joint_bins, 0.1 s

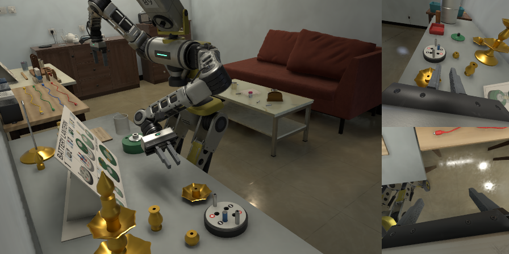R joints 142 11 93 110 42 64 72, 160 -553 275, 0 0 -100, 0 -100 0, 110. L joints 90 55 -119 107 -143 111 133, 428 450 130, 14 90 -42, 98 -19 -8, 22. Torso joints 356. Base. Camera 904 1127 614, -58 -70 -41, -75 66 -6

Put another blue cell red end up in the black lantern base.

128 128 128 128 128 128 128 255 132 117 124 138 134 131 134 97 129 128 128 128
